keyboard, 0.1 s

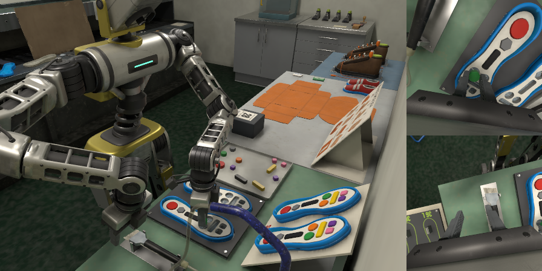R -198 585 529, -25 96 16, 55 0 84, 50. L -5 655 643, 0 100 0, 18 0 98, 24. Base. Camera 1512, 0 51 86, 100 1 0

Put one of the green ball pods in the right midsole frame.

L> f3 x6
